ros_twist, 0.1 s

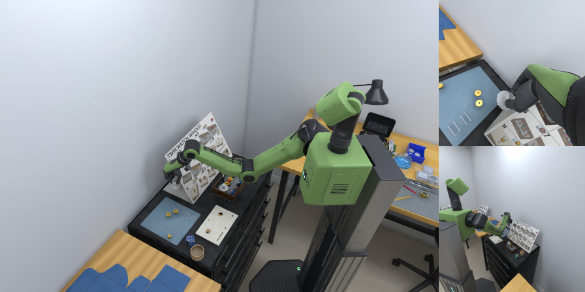R 652 -216 1054, -8 3 -100, 97 -22 -8, 5, tips 16 33 124, 16 61 125, 7 45 63, -10 43 55. Base. Camera 502 792 2147, -4 -75 -66, -100 4 2

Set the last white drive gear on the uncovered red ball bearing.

twist: {linear: {x: -0.227, y: -0.024, z: -0.033}, angular: {x: 0.09, y: 0.12, z: -0.37}}
gripper: {position: 0.000}
thumb: {thumb_x: 0.000, thumb_y: 0.000, thumb_z: 0.000}
index: {index_x: 0.000, index_y: 0.000, index_z: 0.000}
middle: {middle_x: 0.000, middle_y: 0.000, middle_z: 0.000}
ring: {ring_x: 0.000, ring_y: 0.000, ring_z: 0.000}
cmd_vel: {linear: {x: 0.000, y: 0.000}, angular: {z: 0.00}}
